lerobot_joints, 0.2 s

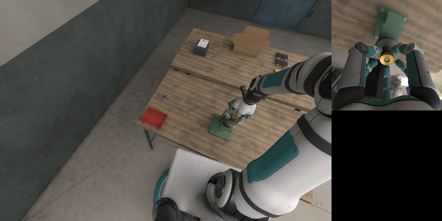R joints 5 15 127 0 38 127, 467 -35 246, 0 0 -100, -67 -74 0, 47, tips 0 -32 146, 31 -10 147, 18 26 146, -18 26 147, -31 -10 146. Torso joints 755. Camera 5 209 924, 47 16 -87, 33 -94 0
{"j1.pos": 5.1, "j2.pos": 14.9, "j3.pos": 127.2, "j4.pos": 0.2, "j5.pos": 38.1, "j6.pos": 126.7, "grip.pos": 30, "thumb_x.pos": 0.0, "thumb_y.pos": -31.8, "thumb_z.pos": 146.3, "index_x.pos": 30.6, "index_y.pos": -10.1, "index_z.pos": 146.5, "middle_x.pos": 18.4, "middle_y.pos": 26.1, "middle_z.pos": 146.3, "ring_x.pos": -18.3, "ring_y.pos": 25.5, "ring_z.pos": 146.9, "little_x.pos": -30.7, "little_y.pos": -10.3, "little_z.pos": 146.3, "t1.pos": 754.5}

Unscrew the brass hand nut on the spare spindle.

{"j1.pos": 5.1, "j2.pos": 15.0, "j3.pos": 127.1, "j4.pos": 0.2, "j5.pos": 38.0, "j6.pos": 151.9, "grip.pos": 29, "thumb_x.pos": 0.0, "thumb_y.pos": -30.4, "thumb_z.pos": 146.3, "index_x.pos": 29.1, "index_y.pos": -9.5, "index_z.pos": 146.5, "middle_x.pos": 17.9, "middle_y.pos": 25.2, "middle_z.pos": 146.4, "ring_x.pos": -18.0, "ring_y.pos": 25.0, "ring_z.pos": 146.6, "little_x.pos": -30.7, "little_y.pos": -9.9, "little_z.pos": 146.2, "t1.pos": 754.5}
